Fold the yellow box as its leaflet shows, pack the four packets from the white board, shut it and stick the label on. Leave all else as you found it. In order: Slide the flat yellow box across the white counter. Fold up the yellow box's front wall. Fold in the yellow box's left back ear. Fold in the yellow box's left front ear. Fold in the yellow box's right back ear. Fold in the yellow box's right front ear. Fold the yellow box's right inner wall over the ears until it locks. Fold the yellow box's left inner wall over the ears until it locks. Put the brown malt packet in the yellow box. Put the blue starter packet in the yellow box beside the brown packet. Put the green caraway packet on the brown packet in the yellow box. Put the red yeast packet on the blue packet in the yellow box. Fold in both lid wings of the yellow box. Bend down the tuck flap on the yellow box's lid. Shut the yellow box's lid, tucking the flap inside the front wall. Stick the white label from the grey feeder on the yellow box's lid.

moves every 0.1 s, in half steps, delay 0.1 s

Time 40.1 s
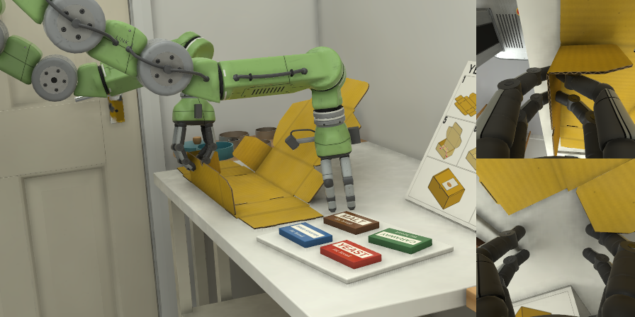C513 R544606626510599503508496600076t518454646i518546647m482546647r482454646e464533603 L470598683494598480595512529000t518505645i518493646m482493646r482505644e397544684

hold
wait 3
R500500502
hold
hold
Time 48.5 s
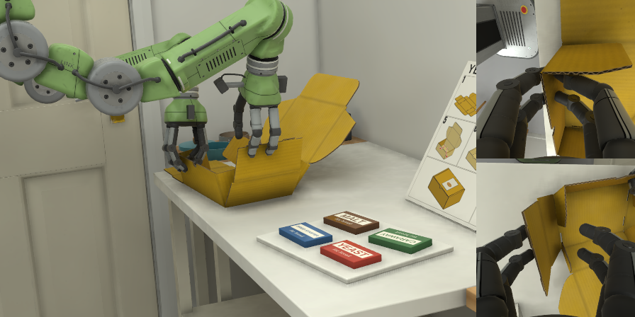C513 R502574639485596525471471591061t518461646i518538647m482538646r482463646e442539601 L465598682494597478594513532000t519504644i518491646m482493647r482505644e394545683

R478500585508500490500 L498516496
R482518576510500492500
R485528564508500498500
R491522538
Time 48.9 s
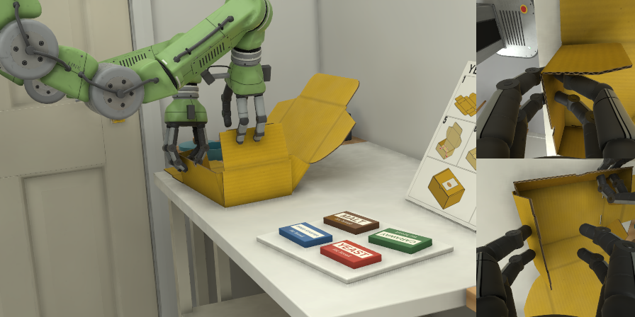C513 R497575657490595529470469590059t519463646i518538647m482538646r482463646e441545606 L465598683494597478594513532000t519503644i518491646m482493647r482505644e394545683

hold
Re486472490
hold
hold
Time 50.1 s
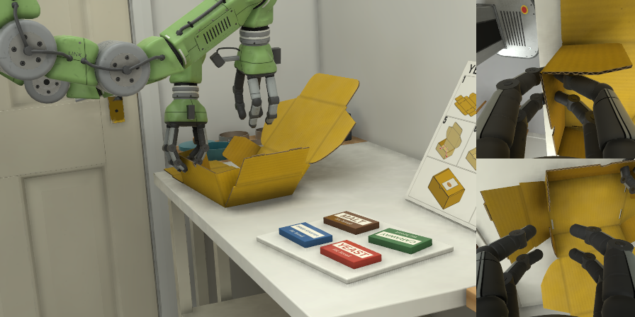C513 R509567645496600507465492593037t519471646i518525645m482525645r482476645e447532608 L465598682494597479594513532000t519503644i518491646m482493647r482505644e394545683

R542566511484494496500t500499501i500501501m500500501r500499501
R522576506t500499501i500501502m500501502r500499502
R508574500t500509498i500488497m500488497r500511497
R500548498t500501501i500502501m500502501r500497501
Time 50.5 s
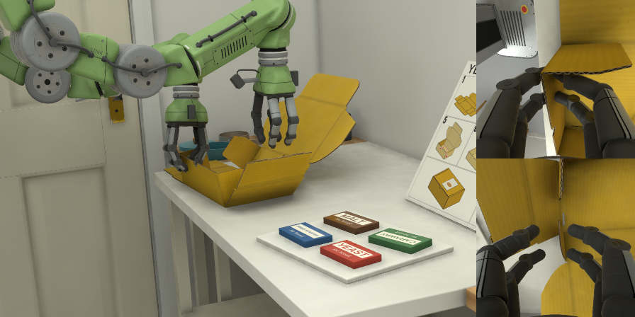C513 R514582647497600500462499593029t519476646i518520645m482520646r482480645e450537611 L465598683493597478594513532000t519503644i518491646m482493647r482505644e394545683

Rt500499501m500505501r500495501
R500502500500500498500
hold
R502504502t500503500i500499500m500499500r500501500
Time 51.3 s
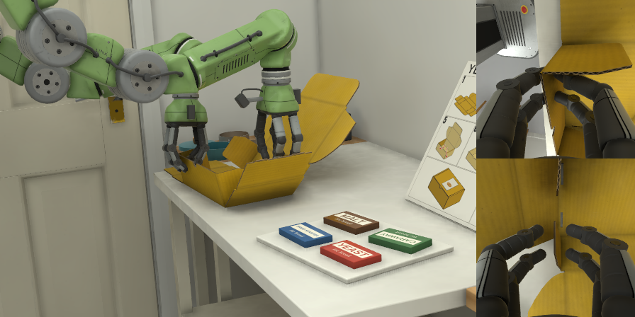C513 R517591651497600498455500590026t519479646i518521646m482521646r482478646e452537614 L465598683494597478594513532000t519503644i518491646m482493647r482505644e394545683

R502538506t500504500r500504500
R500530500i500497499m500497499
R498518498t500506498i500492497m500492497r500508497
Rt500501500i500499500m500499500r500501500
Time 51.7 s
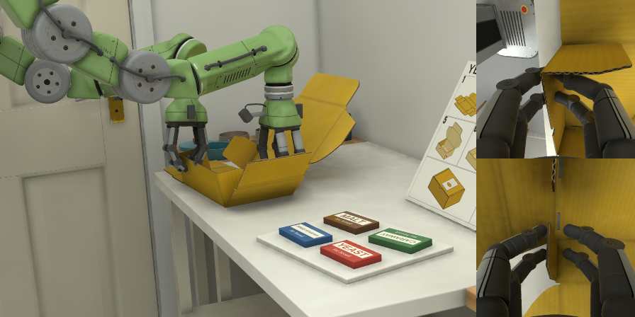C513 R517597652497600499454500589016t519484646i518516645m482516646r482483646e452539614 L465598683494597478594513532000t519503644i518491646m482493647r482505644e394545683

Rt500499500m500502501
Rt500500501i500501502m500501501r500499502
Rt500503501i500497501m500496501r500503501
Rr500504500
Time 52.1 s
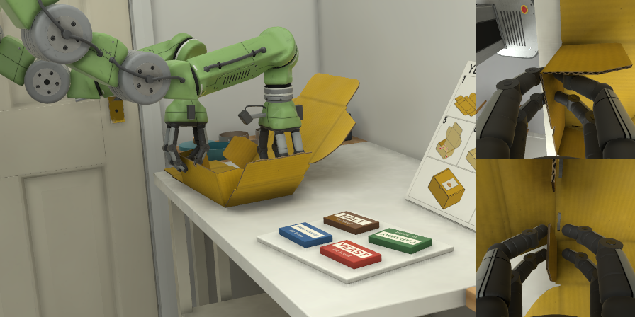C513 R517597652497600499454500589014t519485647i518515647m482515647r482484647e452539614 L465598683494597478594513532000t519503644i518491646m482493647r482505644e394545683

Rt500505500i500495500m500495500r500505500
Rt500506500i500495500m500494500r500505500
Rt500506500i500495500m500494500r500505500
Rt500505500i500495500m500494500r500505500
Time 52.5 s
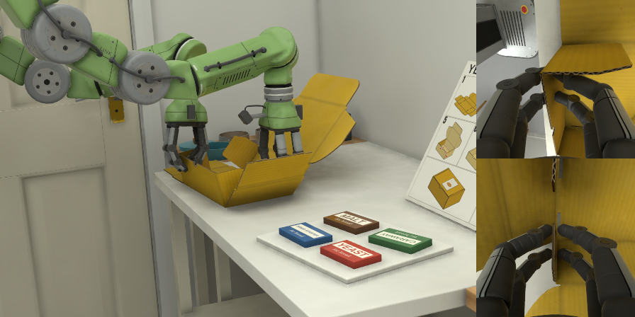C513 R517597652497600499454500589002t519492647i518509647m482509647r482490647e452539614 L465598683494597478594513532000t519503644i518491646m482493647r482505644e394545683

Rt500501500i500495500m500498500r500505500
Rt500503499i500497499m500496498r500503499
Rt500506497i500492496m500490495r500507496
Rt500510495i500488493m500486493r500512493
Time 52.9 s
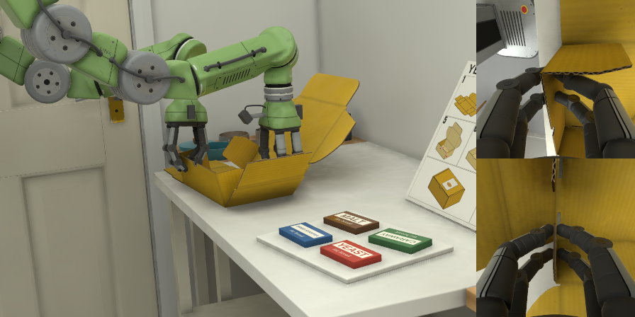C513 R517597652497600499454500589000t519492647i518508647m482507647r482492647e452539614 L465598683494597478594513532000t519503644i518491646m482493647r482505644e394545683

Rm500487494r500511494
Ri500489495r500511495
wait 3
R502498498
R502498496
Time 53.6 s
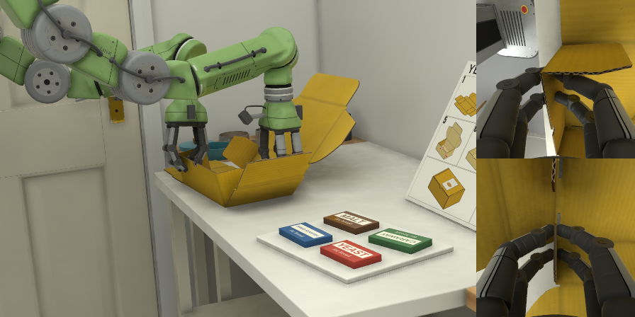C513 R517597652497600499454500589000t519493647i518508646m482507647r482493646e452539614 L465598683494597478594513532000t519503644i518491646m482493647r482505644e394545683

hold
R502500496
hold
hold
R488506500504518490500
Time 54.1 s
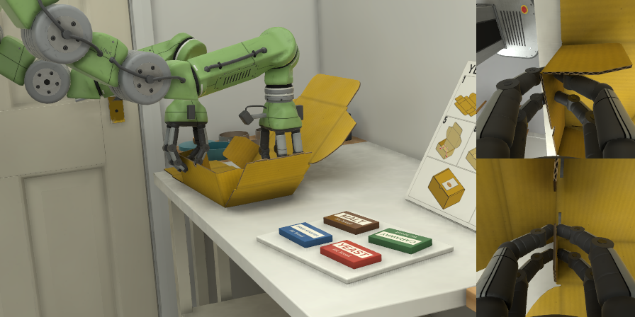C513 R517597652497600499454500589000t519493647i518507646m482507647r482493646e452539614 L465598683494597478594513532000t519503644i518491646m482493647r482505644e394545683

R474516503508538482500
R468524503511550478500
R470532503516550480500r500508497
R472540499516532480500
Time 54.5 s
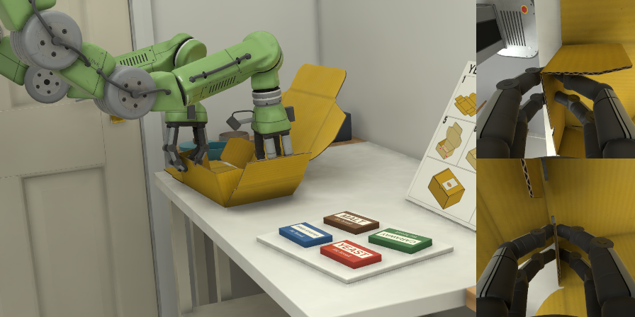C513 R513599653511599504478498598000t518493647i518507647m482509647r482495645e440549609 L465598682494597478594513532000t519503644i518491646m482493647r482505644e394545683

R478542493514514480500r500505499
R486538492508504486500
R494532496
R500522498
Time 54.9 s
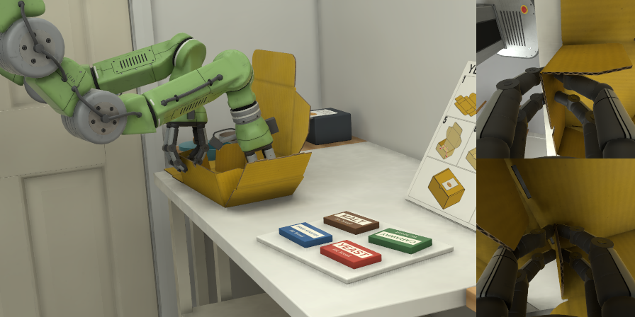C513 R510605653525596511487492599000t518493647i518507647m482508647r482494645e431554604 L465598682494597479594513532000t519503644i518491646m482493647r482505644e394545683

R500516498
hold
hold
Lt500490495i500520491m500520490r500483492
Lt500501500i500501500m500501500r500499500
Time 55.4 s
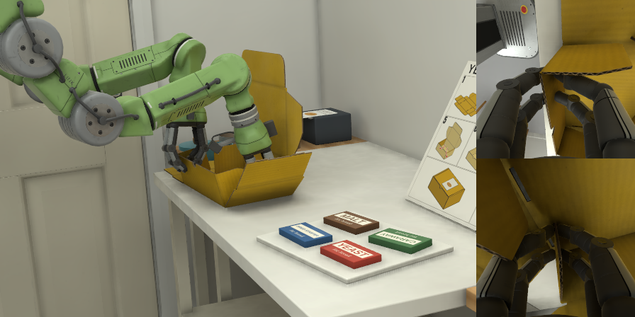C513 R510605653525596511487492599000t518493646i518507647m482508647r482494646e431554604 L465598682494597479594513532000t519504644i518491647m482492647r482505644e394545683

Li500499500m500499500r500501500
Lt500502500i500499499r500502500
Lt500503501i500500499m500501499r500504501
Ri500488494 Lt500503500i500499499m500500499r500504500
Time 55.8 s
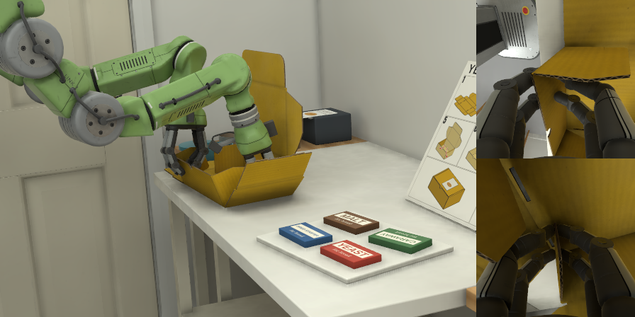C513 R510606653525596511487492599000t518493646i518507647m482508647r482494646e431554604 L464600682492597479594514532002t519506644i518488647m482489648r482507644e394546683

L502502500t500511501i500493499m500491498r500511501
Lt500515502i500492500m500489499r500511502
Lt500510502i500494500
Lm500497500
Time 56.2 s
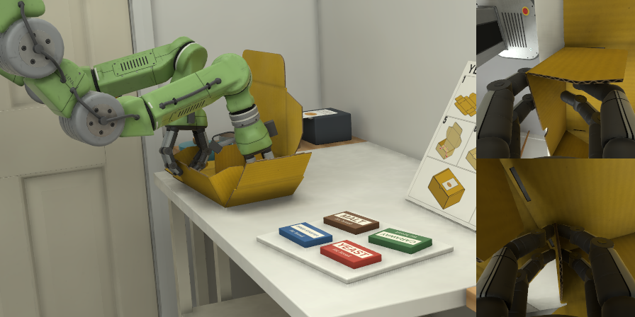C513 R510606653525596511487492599000t518493646i518507646m482508647r482494646e431554604 L465600682492597479594514532023t519519646i518481646m482479646r482517646e394546683

L498480498t500504500i500495500m500497500r500506500
L494444496t500504500i500496500
L494420496500498500500r500504500
R498516496 L494416496500496500500m500499500
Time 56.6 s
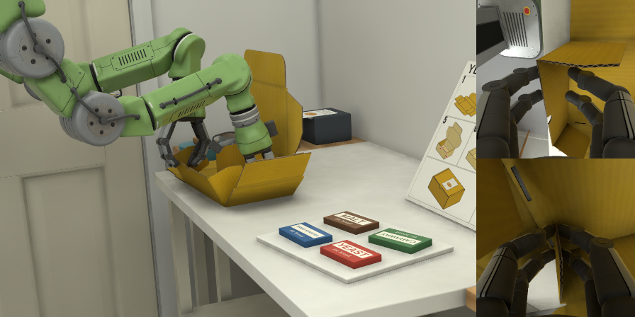C513 R510606653525596511488492599000t518494646i518508646m482508646r482494646e431554604 L464591682493598479594514532031t519523646i518476647m482477646r482523646e393542683

Re502502500 L502432504506480502500e500460498
L514452514516452502500e500474498
Re498502500 L524470521522426502500e510496498
L533478529526406501500e518502498
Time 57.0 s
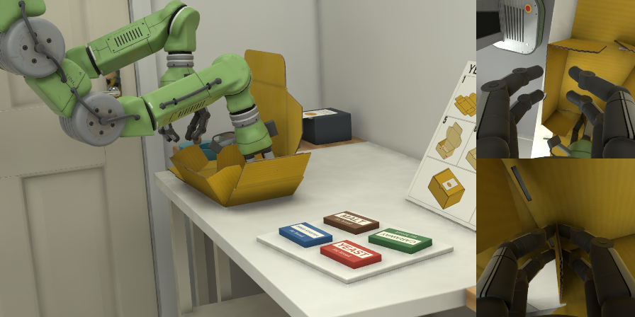C513 R510606653525596511488492599000t518494646i518508646m482508646r482494646e431555604 L466580685498599487579510561031t519523646i518476646m482476646r482523646e394537683

L537486533524398503500e528496499
Re500500500 L537494535518404506500e538498503
L535504535510408504500
L535510537504408502500
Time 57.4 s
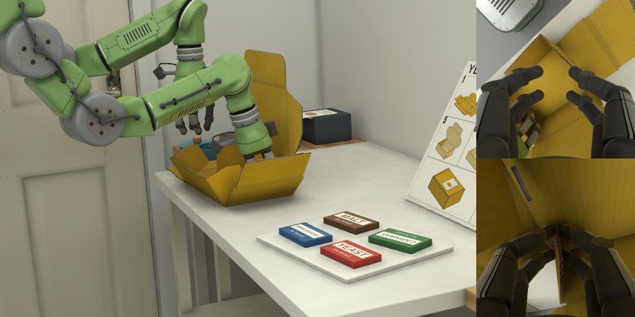C513 R510606653525596511488492599000t518494646i518508646m482508646r482494646e431554604 L474578692499600500520500598031t519523646i518476646m482476646r482523646e401537683

L531516537502410500500
L529518537502414498500
L521514526500436498500
L510506512500468498500
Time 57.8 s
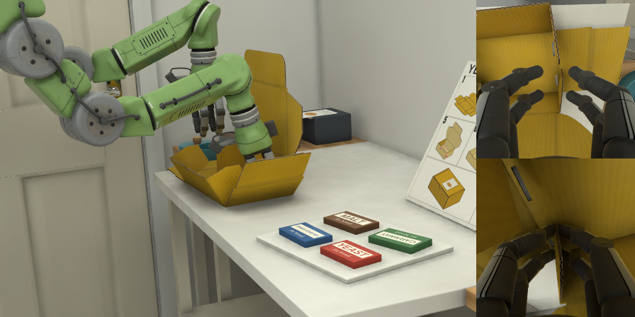C513 R510606653525596511488492599000t518494646i518508646m482508646r482494646e431554604 L479582700499600500462500593031t519523646i518476646m482476646r482523646e408541686

hold
hold
hold
hold
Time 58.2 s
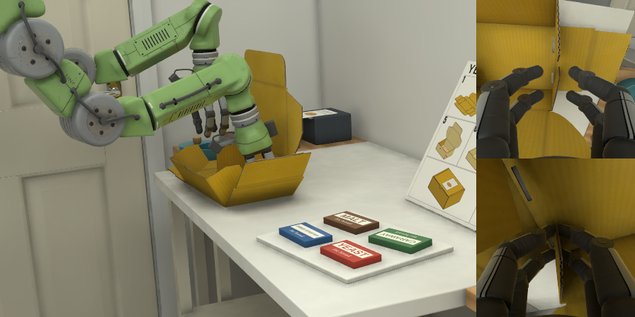C513 R510606653525596511488492599000t518494646i518508646m482508646r482494646e431554604 L480582700500600500459500591031t519523646i518476646m482476646r482523646e408541686

hold
Rt500507497i499487493 L502502498
hold
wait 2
L498530498500502500500i500501500m500501500r500499500
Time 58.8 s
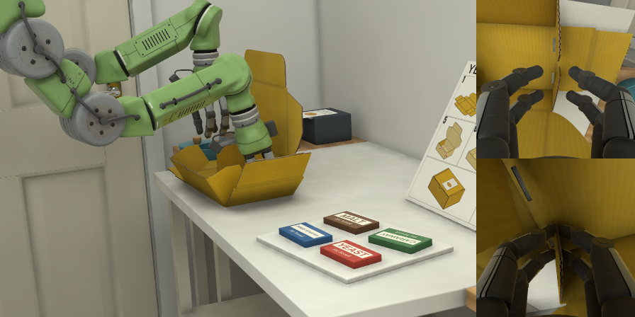C513 R510606653525596511488492599000t518494646i518508646m482508646r482494646e431554604 L480582700500600500459500591031t519523646i518476646m482476646r482523646e408541686

L496560496500504500500t500496499i500507498m500507498r500494498
L496568496t500499500i500502500m500502500r500499500
L498558496t500496501i500504501m500504501r500497501
L500546498t500497501i500503501m500503501r500498501
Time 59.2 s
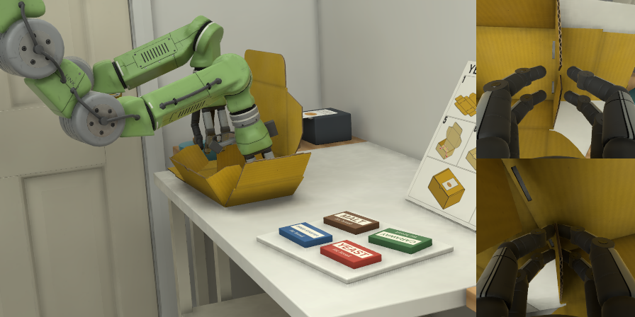C513 R510606653525596511488492599000t518494646i518508646m482508646r482494646e431554604 L479594700499600500461500592026t519521646i518480646m482479646r482521646e406547686

L500534498t500496500
L500518498t500496499i500506498m500506498r500495499
Lt500499500i500501500m500501500r500499500
Li500499500
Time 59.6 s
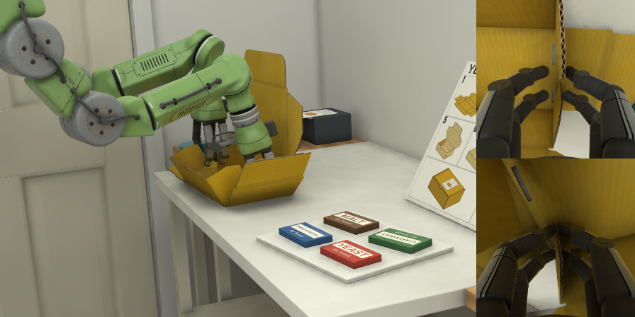C513 R510606653525596511488492599000t518494646i518508646m482508646r482494646e431554604 L479599699500600500460500592016t519517646i518485646m482485646r482517646e405549686

L500500500500502500500t500498501i500501501m500501501r500499501
Lt500495500i500504500m500504500r500496500
Lt500495500m500505500r500495500
Lt500494500i500505500m500505500r500495500
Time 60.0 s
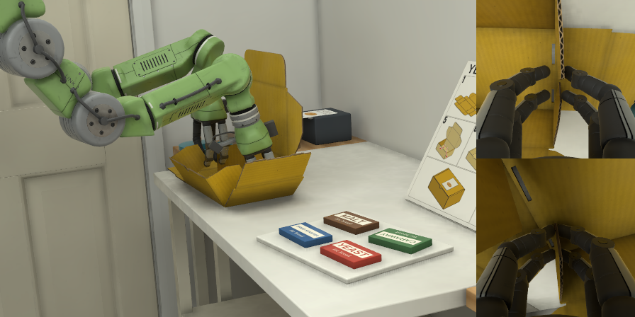C513 R510606653525596511488492599000t518494646i518508646m482508646r482494646e431554604 L479599699500600500461500592010t519513647i518487646m482487647r482514647e405549686

Lt500495500i500504500m500505500r500495500
Lt500494500i500504500m500505500r500495500
Lt500494500i500505500m500505500r500495500
Lt500498500i500505500m500505500r500495500
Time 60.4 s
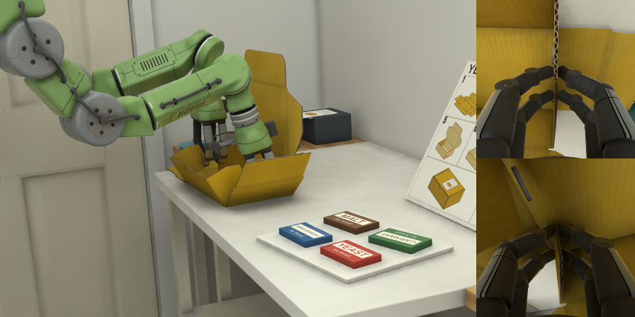C513 R510606653525596511488492599000t518494646i518508646m482508646r482494646e431554604 L479599699500600500461500592000t519507647i518490647m482492647r482510647e405549686

Lt500498499i500503499m500502499r500497499
L500500498t500494497i500508496m500507496r500493496
Lt500490495i500511494m500512494r500488494
Li500511494
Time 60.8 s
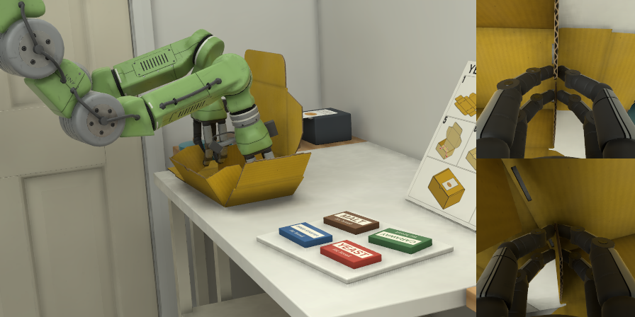C513 R510606653525596511488492599000t518494646i518508646m482508646r482494646e431554604 L479599699500600500461500592000t519506647i518492646m482493646r482508646e405549686

Li500511495m500511495
hold
Lt500492496
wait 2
L508512502
L514526504
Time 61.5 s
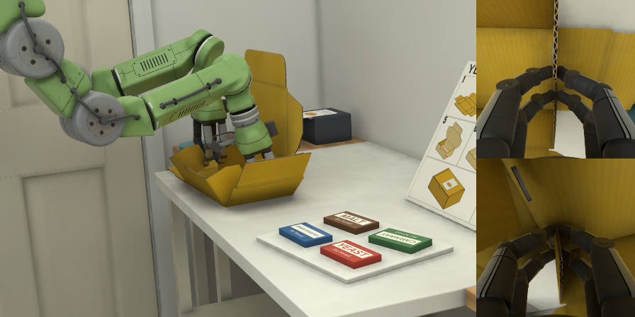C513 R510606653525596511488492599000t518494646i518508646m482508646r482494646e431554604 L480600699500600500461500592000t519506646i518492646m482494646r482508646e405549686

L514538504
Ri499486494m499486494r499506498 L510546504
L504546502
Rt501506498i499485493m499486494r499506498 L498542500500500500500
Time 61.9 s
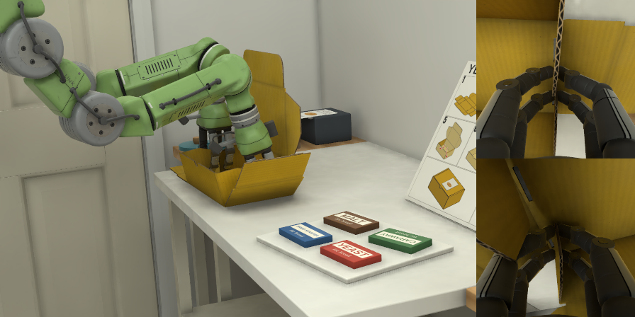C513 R510606653525596511488492599000t518494646i518508647m482507646r482493646e431554604 L483605700500600500461500592000t518505646i518491646m482494646r482508646e407549686

L494528498504500492500
Ri499486493m499486494r499507498 L492514498506500486500
L492510498504500490500
Ri499485493m499486494r499507498
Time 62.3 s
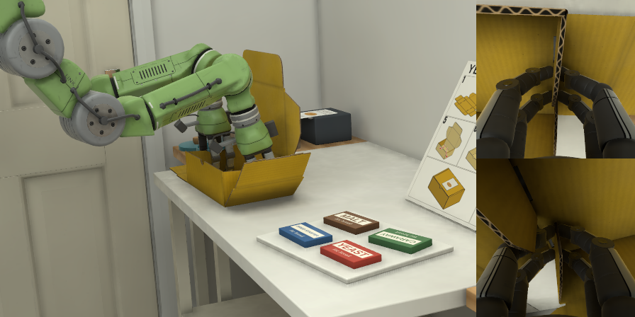C513 R510606653525596511487492599000t518494646i518508647m482507646r482493646e431554604 L483607700508600503461501592000t518505646i518491646m482494646r482508646e403552685

Ri499485492m499486494r499507497
Ri499485492m499486494r499507497
Rt501505498i499489495m499490496r499505498
Rt500502500i500496499m500496499r500502500
Rt500499500i500501500m500501500r500499500
Rt500498500i500501500m500501500
Rt500497500i500502500m500501500r500498500
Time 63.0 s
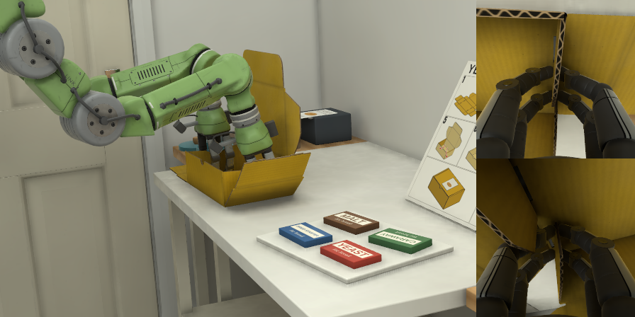C513 R510606653525596511488492599000t518494645i518509647m482509647r482492646e431554604 L483607700508600503461501592000t518505646i518491646m482494646r482508646e403552685

Rt500496501i500503500m500502500r500497500
Rt500492501i500507500m500506499r500494500
Rt500489502i500509501m500506499r500494500
Rt500486503i500509502m500505500r500495501
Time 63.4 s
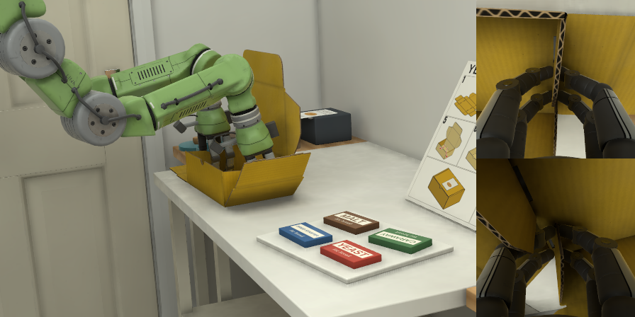C513 R510606653524596511488492599002t518493643i518511645m482513646r482488646e431554604 L483607700508600503461501592000t518505646i518491646m482494646r482508646e402552685

Rt500485504i500509502
R496506496t501483504i500510502m500503500r500496500 L494512498502500500500
R496486494496494502500t501483505i500510502m500503500
R496456492492488506500t501482504m500504500r500496500
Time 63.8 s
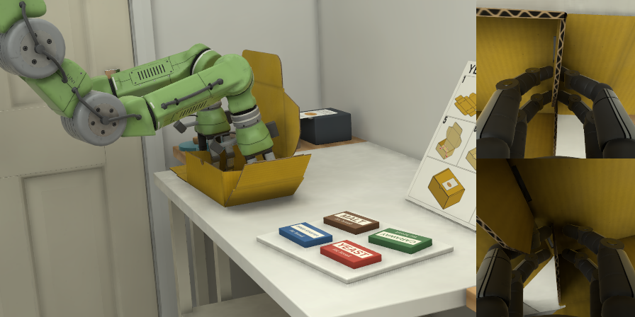C513 R510606653524597511488492599019t518485644i518520647m482517646r482484646e431554605 L483607700508600503461500592000t518505646i518491646m482494646r482508646e402552685

R496418492492482510500t500485501i500506500m500508500r500491500
R492394488492474516500t500498499i500500499m500505500r500494500
R487382474499468524500t499500499i500505499m500509500r500491500
R491382456505466530500t500497499i500509499m500512500r500488500
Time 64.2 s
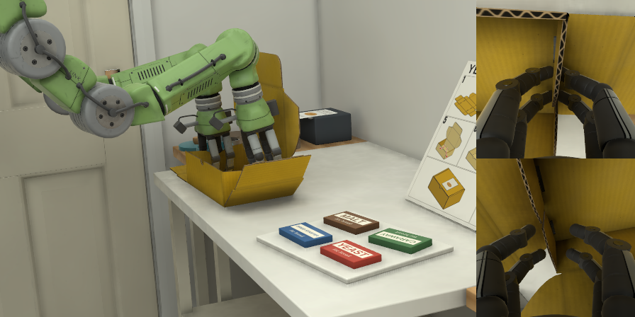C513 R508589650514599508473496596040t519469647i518525647m482524646r482476646e438548607 L483607700508600503461500592000t518505646i518491646m482494646r482508646e402552685

R508414424515478528500t500493499i500512500m500513500r500487500e547438471 Le496506500
R530448391521490524500t500494500 Li500512495m500510496
R545472363522498521500
R551480361522500517500
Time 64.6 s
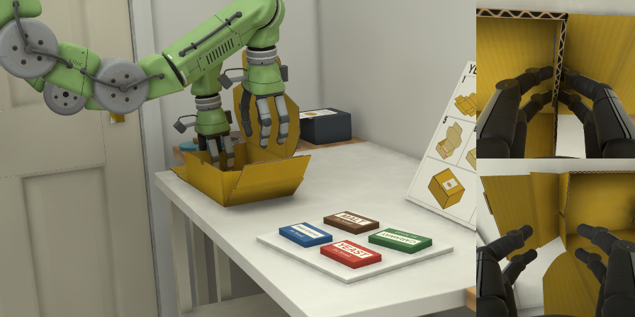C513 R511573633494598520463479590058t519463647i518537646m482536646r482464646e447537597 L483607700508600503461500592000t518505646i518491646m482494646r482508646e402553685

R534488409514500510500
R511496468e506466484 Le496506498
R498498500
hold
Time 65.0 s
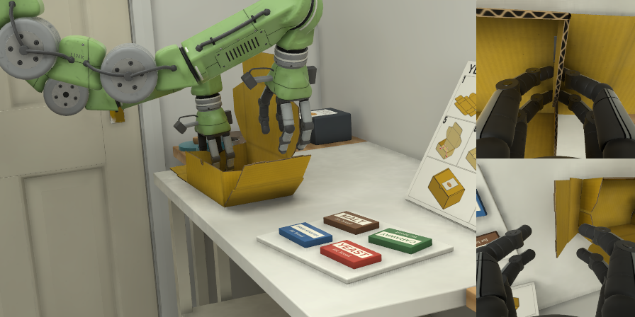C513 R517571617488595529464469588059t519462647i518537646m482537646r482463646e450531591 L483607700508600504461500592000t518506646i518492646m482494646r482508646e402553685

hold
hold
Lt500493498
R498500502
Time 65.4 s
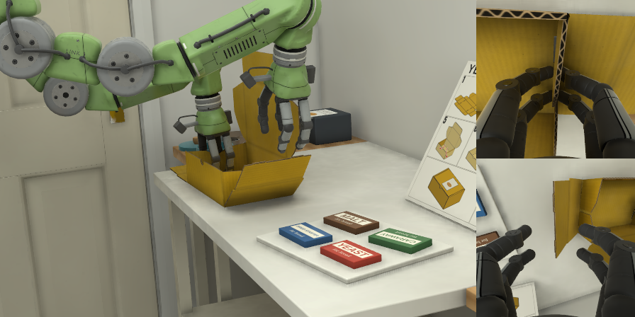C513 R517571617488595528464469588059t519462647i518537646m482537646r482463646e450531591 L483607700508600504461500592000t518506646i518492646m482494646r482508646e402553685

hold
hold
R498500502
hold
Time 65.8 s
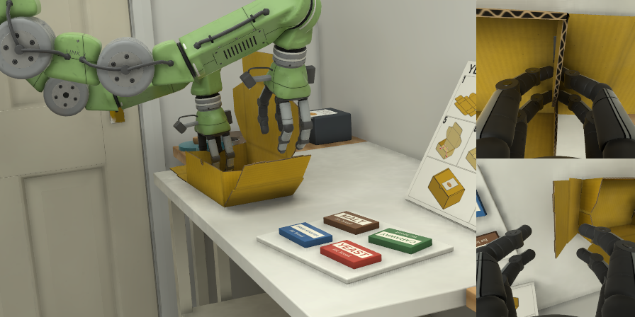C513 R517571618489595528464469588059t519462647i518537646m482537646r482463646e450531591 L483607700508600504461500592000t518505646i518491646m482494646r482508646e402553685

hold
R513544464502500500500t500501500i500498500m500498500r500501500
R526586433506500502500t500508499i500489499m500489499r500511499
R521602446508502504500t500502500i500498500m500498500r500502500
R508584482506502502500t500507499i500491499m500491499r500509499
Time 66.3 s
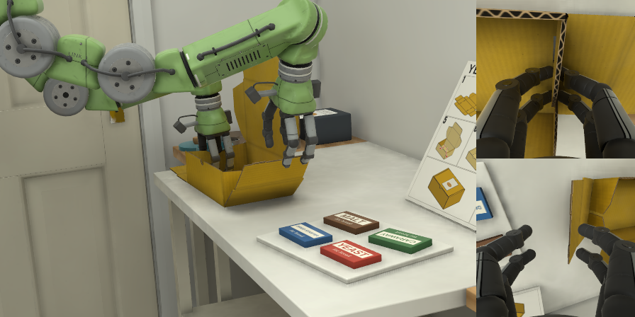C513 R520582610487594531465466587049t519467646i518532646m482532646r482468646e452536587 L483607700508600503461500592000t518505646i518491646m482494646r482508646e402553685

R485538530t500499500i500503500m500503500r500497500
R470488571
R460456593500500498500m500505501r500496501 Li499513494m499510495r499489495
R458448599
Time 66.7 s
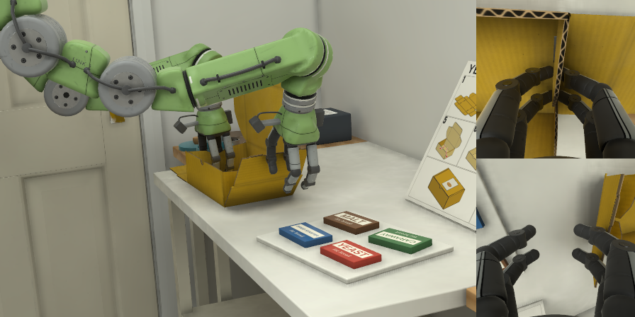C513 R517587618487594533465465587050t519467646i518533646m482533646r482467646e448539591 L483607700508600504461500592000t518505646i518491646m482494646r482508646e402553685

R458462603
R458480605
R458502599494500498500
R462522589486500494500
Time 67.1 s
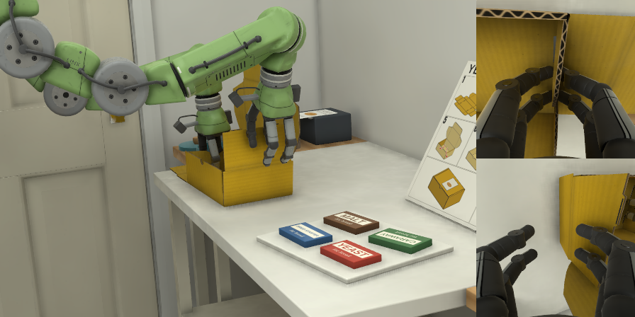C513 R508581639488594532465465587051t519466646i518534646m482534647r482466647e444541599 L483607700508600504461500592000t518505646i518491646m482494646r482508646e402553685

R470544571476500491500
R479558550468500487500i500502501
R487564528468500487500m500504500
R492564512474500491500
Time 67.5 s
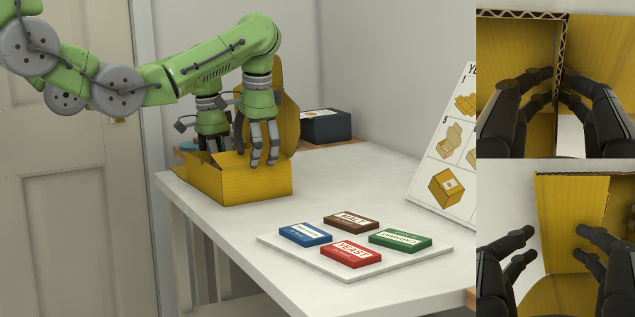C513 R503590652495599514463485592052t519466646i518534646m482532646r482466647e440543607 L483607700508600504461500592000t518505646i518491646m482494646r482508646e402553685

R498560502482500492500m500504500
R500550498486500494500m500502501
R500532496492500496500m500500501
R500512498t500502500m500501500r500503500
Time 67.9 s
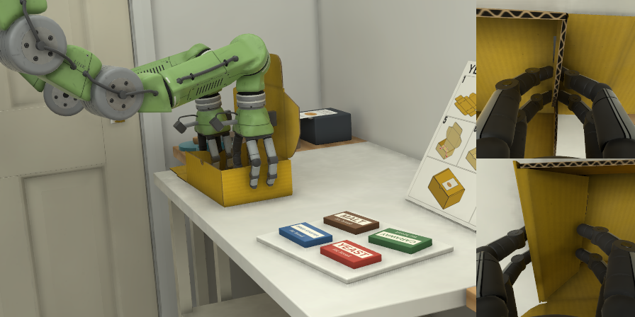C513 R503602652499600500463499593053t519466646i518535647m482536647r482466647e439544610 L483607700508600504461500592000t518505646i518491646m482494646r482508646e402553685

R500502496t500505500m500500499r500505500
Rt500502500m500499500r500501500
R502500496t500505499i500490498m500490499r500508498
R502500496
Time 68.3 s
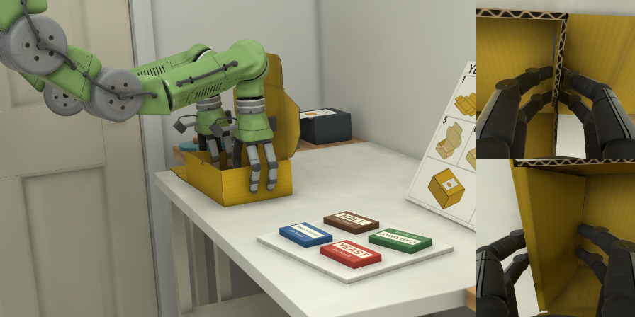C513 R503602652500600500463500593051t519469646i518535647m482537646r482468647e439545610 L483607700508600504461500592000t518505646i518491646m482494646r482508646e402553685

R502500496t500505499i500489498m500489498r500508498
R502498496t500506499i500491499m500491499r500509499
R502498496t500507499i500492499m500492499r500510498
R500498496t500508499i500491499m500491499r500511498
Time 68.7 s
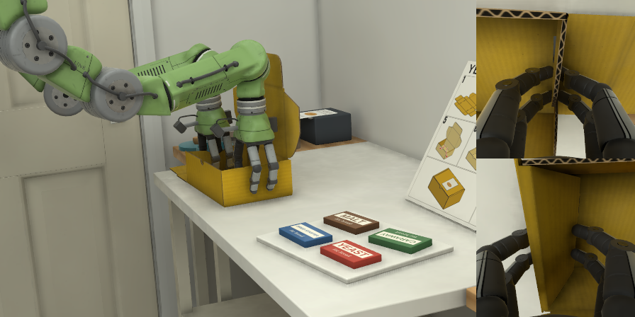C513 R504602651500600500463500593037t519474645i518526645m482527646r482474646e439545609 L483607700508600504461500592000t518505646i518491646m482494646r482508646e402553685

R500498496t500509498i500490498m500490498r500513497
R500498496t500509498i500489498m500489498r500514497
R500500498t500510497i500489497m500489497r500515496
R500500498t500510497i500489497m500489497r500515495
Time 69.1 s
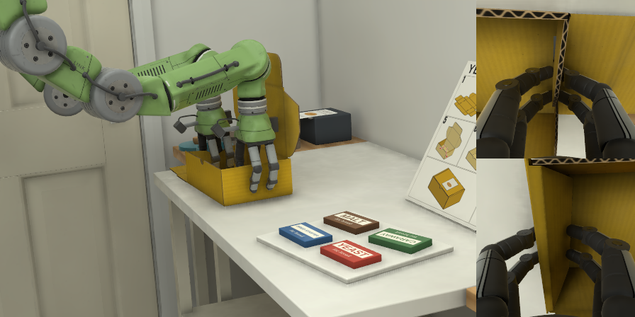C513 R504602650500600500463500593023t518480645i518519645m482519645r482481645e439545609 L483607700508600504461500592000t518505646i518491646m482494646r482508646e402553685

Rt500510497i500489497m500489497r500516495
R500498498t500510497i500487496m500488496r500516494
R500498496t500511496i500486495m500486495r500517493
Rt500511496i500485495m500485495r500518493
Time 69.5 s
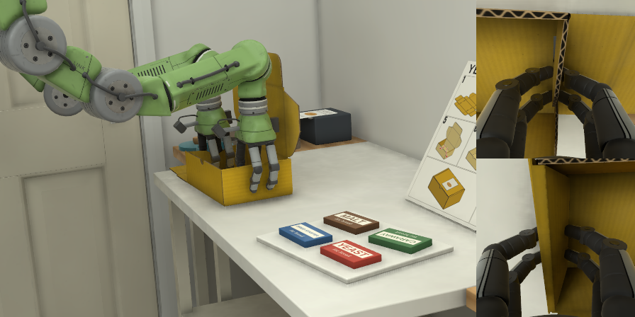C513 R504602649500600500463500593019t519482645i518518645m482518645r482483645e439545608 L483607700508600504461500592000t518505646i518491646m482494646r482508646e402553685

R500500496t500512496i500484494m500484494r500519493 Lt501494497i499513494m499510496r499489495
Rt500512495i500482493m500483493r500520492
R500500496t500513495i500480492m500481492r500520491
Ri500479491m500480491r500521490
